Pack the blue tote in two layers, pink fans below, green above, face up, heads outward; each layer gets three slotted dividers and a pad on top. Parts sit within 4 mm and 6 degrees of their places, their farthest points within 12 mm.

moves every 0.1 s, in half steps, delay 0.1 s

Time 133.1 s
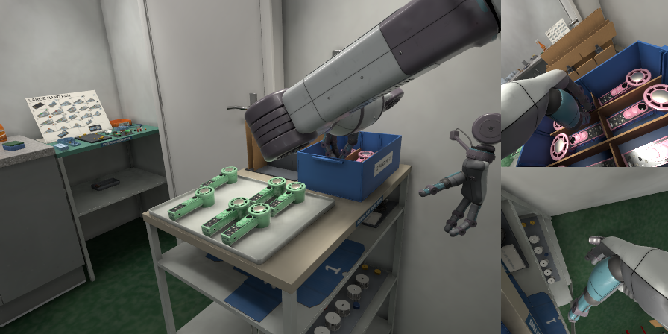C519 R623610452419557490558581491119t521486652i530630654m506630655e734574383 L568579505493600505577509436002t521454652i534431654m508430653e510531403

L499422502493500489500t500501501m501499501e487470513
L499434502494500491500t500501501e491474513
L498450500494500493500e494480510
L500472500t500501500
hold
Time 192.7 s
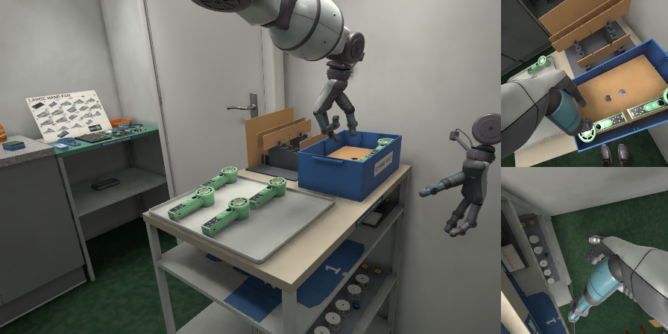C519 R623610452419557490558581491119t521486652i530630654m506630655e733574382 L562558483538590478572456446017t522468653i523415654m509446592e487462396

L402500441501500506500e469492405
L402500443501500506500e472494402
L402500443502502508500e479496404
L402498443500502508500e483498401
L404498443502500508500e487500400
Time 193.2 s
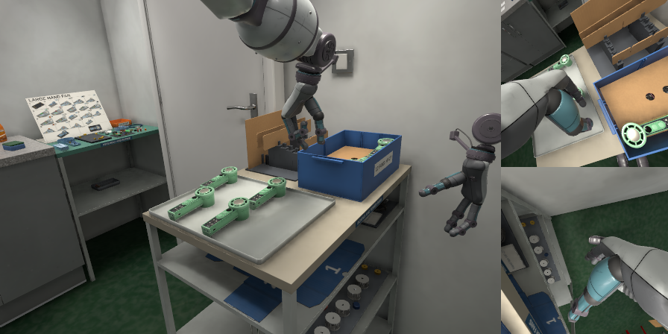C519 R623610452419557490558581491119t521486652i530630654m506630655e733574383 L535558467532593480574462444017t522468653i523415654m509446592e478460369

L404500443502500508500e491502401
L404504443501502506500e496504404
L403502445502502508500e500504405
L402508443502500508500e503510409
L404516443502500508500e506512414
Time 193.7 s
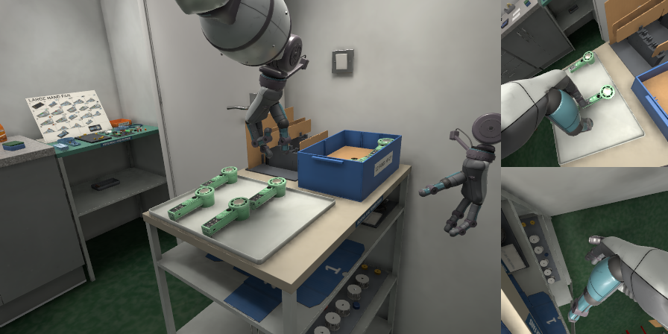C519 R623610452419557490558581491119t521486652i530630654m506630655e733574383 L508558452526595482576468443017t522468653i523415654m509446592e477461342

L406524442501500506500e508516422
L407532448501500506500e510516428
L414550449501502506500e509522444
L427560460504500507500e507520461
L447580469501500506500e503524485
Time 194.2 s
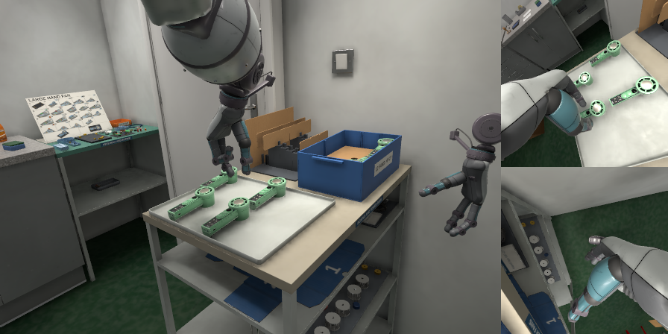C519 R623610452419557490558581491119t521486652i530630654m506630655e733574383 L483566437521596483577473442017t522468653i523415654m509446592e479465322

L469574483e499520504
L486562493e497516513
L498544499e497512513
hold
hold
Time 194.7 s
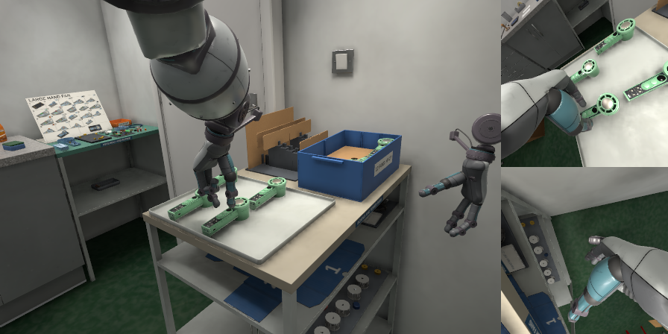C519 R623610452419557490558581491119t521486652i530630654m506630655e733574383 L475583433519597483577475441017t522468653i523415654m509446592e479470323

hold
hold
hold
L498518500
L498538500502500500500
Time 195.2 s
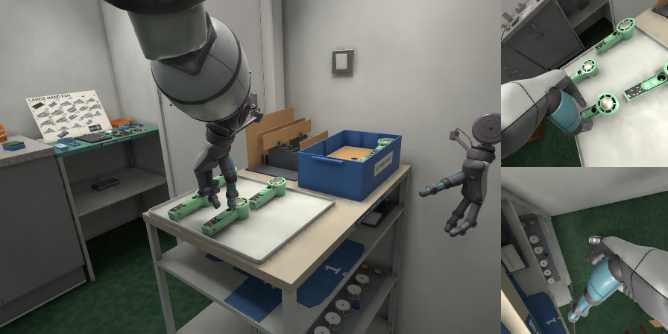C519 R623610452419557490558581491119t521486652i530630654m506630655e733574383 L475584433518597484577475441017t522468653i523415654m509446592e479470323

L500546500
L500538500
L500522500
hold
hold
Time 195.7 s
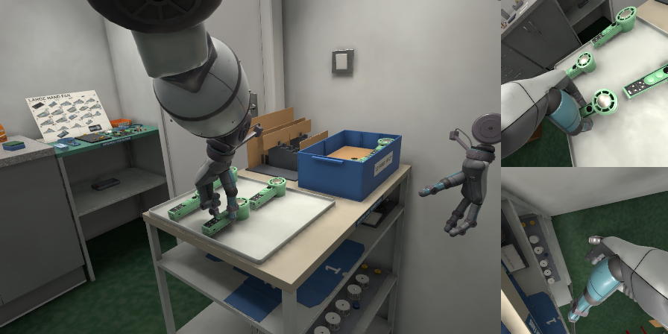C519 R623610452419557490558581491119t521486652i530630654m506630655e733574383 L474593433519597484577476441017t522468653i523415654m509446592e478474326

hold
hold
Lt500497500i500502500
Lt500496500i501504500
Lt500496500
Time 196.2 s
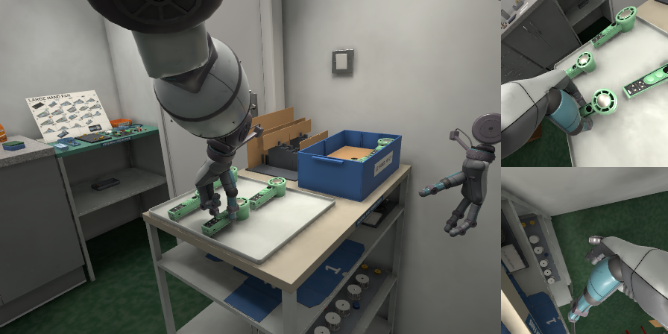C519 R623610452419557490558581491119t521486652i530630654m506630655e733574383 L474593433519597484577476441015t522467653i523416654m509446592e478474326

Lt499496500i500504500
Lt500498500i500502500
Lt501492498i501508498m500500498
Lt501486496i502514496m500501496
Lt501484495i502516495
L500488500t501484495i502517495m500500496
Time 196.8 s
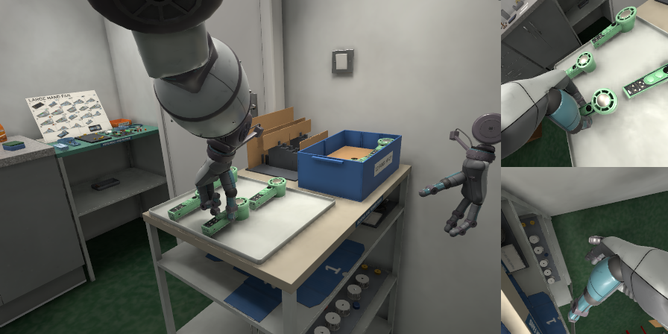C519 R623610452419557490558581491119t521486652i530630654m506630655e733574383 L475593433519597484577476441010t522463653i523419654m509446590e478474326

L500468500t502485496m500500496
L500440502i503517495m500500496e504476481
L505416503500502500500m500500496e505468476
L513400511500512500500
L525396521500528498500m500500496
